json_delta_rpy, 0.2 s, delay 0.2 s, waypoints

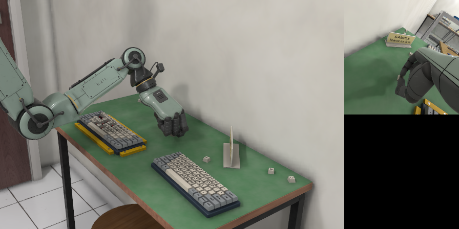R 597 211 22, 13 10 -99, 63 -77 0, 2, tips 22 40 129, 25 69 131, 8 53 79, -13 50 70. Base. Camera 506 -1042 650, 6 91 -41, 100 -7 1

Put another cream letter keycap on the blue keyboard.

{"arm": {"position": {"x": -24.2, "y": 14.6, "z": 6.1}, "rotation": {"roll": 0.1, "pitch": -0.1, "yaw": 17.4}, "thumb": {"thumb_x": 1.3, "thumb_y": 3.1, "thumb_z": -1.1}, "index": {"index_x": 0.1, "index_y": -2.6, "index_z": -2.0}, "middle": {"middle_x": 0.0, "middle_y": -0.5, "middle_z": 0.5}, "ring": {"ring_x": 0.0, "ring_y": -1.3, "ring_z": 1.2}}, "base": {"forward": 0.3, "left": 0.0, "turn_left": 0.0}}
